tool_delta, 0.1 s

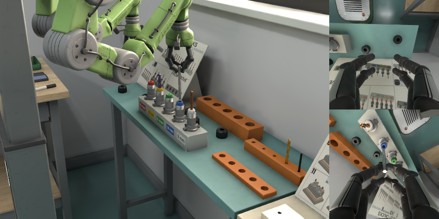R 51 398 1321, 3 97 26, -99 0 12, 4, tips 18 -9 147, 18 12 148, -18 6 146, -18 -5 146. L -142 468 1719, 1 100 0, -45 0 89, 42, tips 18 29 146, 18 -29 147, -18 -29 146, -18 29 146. Base. Camera 655, 0 39 92, 100 1 0

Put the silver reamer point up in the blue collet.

R509500500500500500496t500511495i500482492m500489495r500512494 L500500500500500500499t500500500i500500500m500501500r500500500 B500500500
